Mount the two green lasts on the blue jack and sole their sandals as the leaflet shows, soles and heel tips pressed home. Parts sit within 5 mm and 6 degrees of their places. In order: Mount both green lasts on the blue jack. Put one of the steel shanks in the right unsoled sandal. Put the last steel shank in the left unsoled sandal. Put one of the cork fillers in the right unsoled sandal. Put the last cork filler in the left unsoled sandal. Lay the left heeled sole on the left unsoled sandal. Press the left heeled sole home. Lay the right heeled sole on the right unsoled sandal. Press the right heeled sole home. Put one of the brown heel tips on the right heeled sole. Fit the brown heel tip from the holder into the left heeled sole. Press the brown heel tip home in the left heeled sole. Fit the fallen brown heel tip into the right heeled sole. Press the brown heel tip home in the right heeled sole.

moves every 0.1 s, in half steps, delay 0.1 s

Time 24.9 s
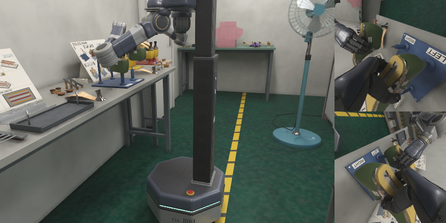C518 R439537691452586519478509403050t516514625i521578625m504579625r488579622l473577609e526523741 L420545642442580516459488410071t515496624i521410625m504411626r487410622l473409608e431528541

R476498451504500511500t496541487 L524450447e506472465
R478500451504500511500 L517450428
R478502451503500509500e458496496 L512462435
R476500451503500509500e454494496 L506482467
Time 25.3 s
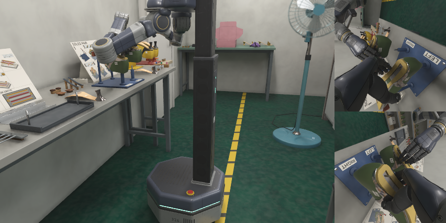C518 R433538681446582521477510403050t515514625i521578625m504579625r488579622l473577609e517523741 L425534631441579516459488410071t515496624i521410625m504411626r487410622l473409608e432523533

R482498464503500509500e464496496
R493498484
hold
hold
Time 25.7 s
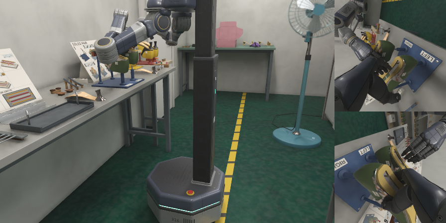C518 R428539673442579522477510403050t515514625i521578625m504579625r488579622l473577609e510522740 L426532627442580516459488410071t515496624i521410625m504411626r487410622l473409608e434523530

hold
hold
R502508498502500500500 L502500498
R502518498502502498500
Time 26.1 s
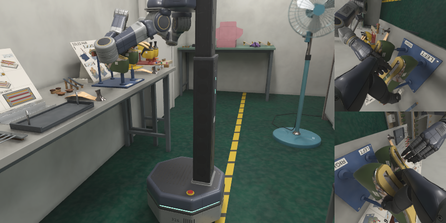C518 R429539673442579522477510403050t515514625i521578625m504579625r488579622l473577609e511522740 L426532627441579516459488410071t515496624i521410625m504411626r487410622l473409608e434523530

R504520499
R504516499
R504516499
R502514498
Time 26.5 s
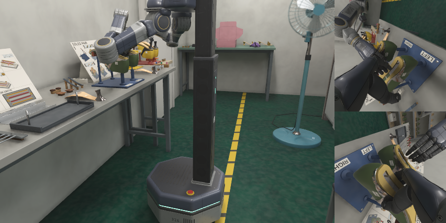C518 R429543673443579523476511404050t515514625i521578625m504579625r488579622l473577609e512525739 L426532627441580516459488410071t515496624i521410625m504411626r487410622l473409608e434523530

R502514498
R504514499
hold
R504500499
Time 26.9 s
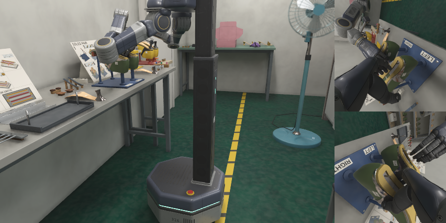C518 R429547673443579523476511404050t515514625i521578625m504579625r488579622l473577609e513527738 L426532627441579516459488410071t515496624i521410625m504411626r487410622l473409608e434523530

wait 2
Ll500503501
Rt499541487 Lt500501500i499498500m500505498r500501500
Lt500506501i497493501m500523490r500516496l500508502
Lt500512500i495488499m501537473r501541479l504531498
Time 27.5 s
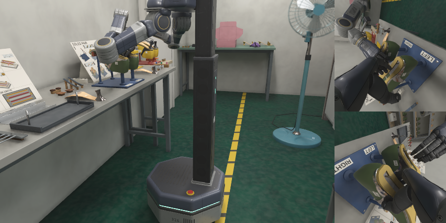C518 R429548674443579523476511404050t515513624i521578625m504579625r487579622l472577609e514528738 L426532627441579516459488410070t515497624i521409626m504415624r487412622l473412609e434523530

Lt500513499i495488498m502536460r502546456l507548477
Lt500509498m502521462r502528453l505540455
Lm501507478r501508472l502516459
Ll499500476
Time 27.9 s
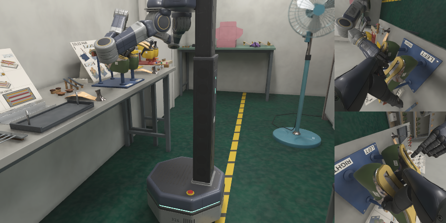C518 R429548673443579523476511404050t515513624i521578625m504579625r487579622l472577609e514528738 L426532627441579516459488410070t515511623i515395624m506456579r489460573l479464575e434523530

Lm500500497r501500498l500499493
Lr501500498l501500498
R502496498 Lr500500498l501500498
Lr500500498
Lr500500498l500499499
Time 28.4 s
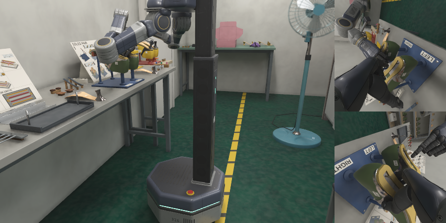C518 R429548673443579523476511404050t515513624i521578625m504579625r487579622l472577609e513528738 L426532627441579516459488410071t515512623i515395624m506456574r490460568l479462561e434523530

hold
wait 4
Rt500539488i500481496m500489498r501493499 L498496500t500498501i500501500
R502498498500500500500t499520497i500491499m500495499r501497500l500498500 L476478498t500485502i500509502
Rt500499500i500501500m501500500r499500500l500501500 L450460495500498498500t500484499i500511501
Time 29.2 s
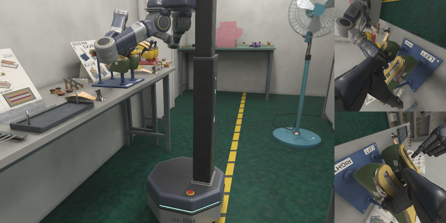C518 R429548673443579523476511404050t515513624i521578625m504579625r488579622l472577609e513527738 L425531627441579516459488410069t515511623i515396624m506456574r490460567l479461560e434523530

Rt500499500i500502500m500502500r500502500l500502500 L432454496501498496500t500488498i500515496
Rt499498500i500503500m500503500r500503500l500503500 L423456496503498496500t500492493i500512492
Rt499498500i500504500m500504500r500504500l500504500 L419460496503496496500t501490486i501514483
Rt499492499i500508500m500508500r500508500l500510500 L418466495503496496500t501490486i501511487e484474511
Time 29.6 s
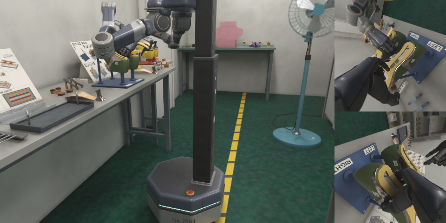C518 R429547673443579523476511403056t515510625i521581625m504582625r488582622l473580609e513527738 L409522627443581516460490409041t515492620i515415619m506456574r490460567l479461560e431518531

Rt500491499i500508500m500508500r500508500l500511500 L413474497501498496500t501489489i501510492
R504498499t500495500i500505500m500504500r500505500 L411484496501498496500t501489495i501509498
R513486496t500499500 L413498497503496496500t501493498i501505499
R524472492t500502500 L413510497502496498500t501493500i501505500
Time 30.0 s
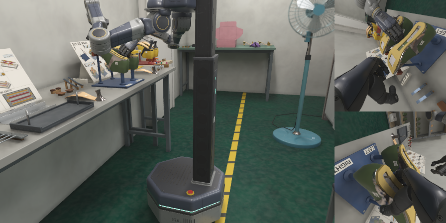C518 R429547673443579523476511403072t515502624i521589625m504589625r487590622l473590609e513528738 L390518626446583516461492408020t517478606i517430608m506456574r490460567l479461560e427513535

R530462491 L417524497502496498500t500501500i500501500e490502521
R533456496 L421536496503496496500t499501499i500504499m500500499r500499498l500500498e493506519
R535450510498502498500 L428550495501498496500t500499500i500503500m501500500r500500499l500500499e494514521
R534446526496504497500 L434560496501498496500t500497500m500500501e496522524
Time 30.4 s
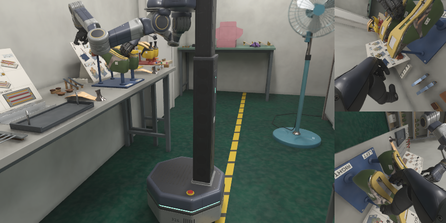C518 R435538672443579523476511404070t515504624i521589625m504589625r487590622l473590609e514524740 L371524625449584516464495407016t517476606i517433607m506456574r490460566l479461559e425514539

R530446548494504497500 L443566498503496496500t501496501m500500501l500500501e496524524
R526450568493504495500 L449572499503496496500t500498499i500503499m500500499e498524522
R519456585493504495500 L458578498t500498500i500500501m499500500
R513462596492504497500 L466582498500496498500t500498499i500502499m500500499
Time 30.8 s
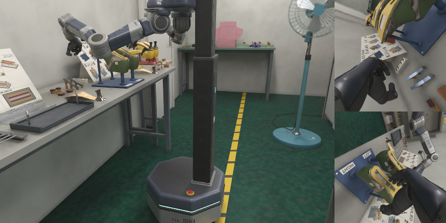C518 R441527684447582521473507404070t515504624i521589625m504589625r487590622l473590609e522520742 L359540625451586516465497406011t517472606i518436607m506457574r490460566l478461560e424519544

R508472603492504497500 L472584499503496496500t500500501i500499500m500500501
R502478604495506495500e531494499 L478582498503498496500
R500482604495506495500e520488502 L484580499501498496500t500501500
R498484601495504495500e509488504 L490576498500498498500
